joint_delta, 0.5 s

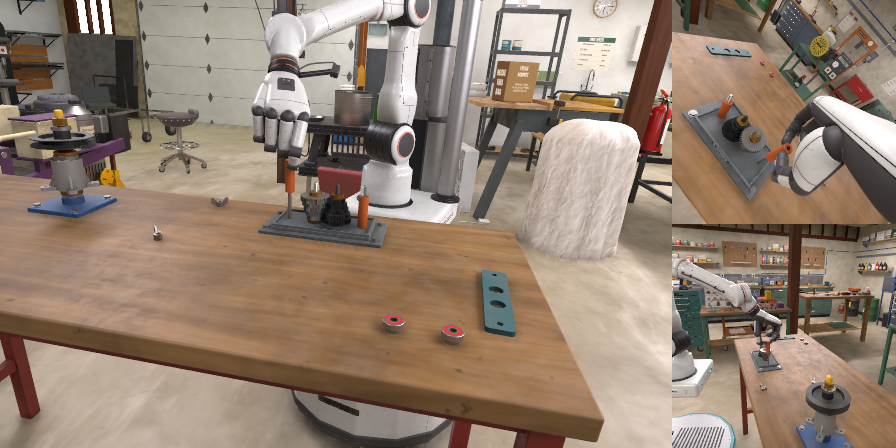R joints 20 -10 120 24 58 -93, 530 -41 122, 7 -3 -100, 81 58 4, 4, tips 25 48 154, 26 82 157, 9 64 89, -14 61 79, -31 59 72. Torso joints 357. Base. Camera 1264 430 334, -84 -41 -35, -46 89 5

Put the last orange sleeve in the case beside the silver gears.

R501531555578424441496t502514494i502486492m500500500r500500500l501500500 B500500500
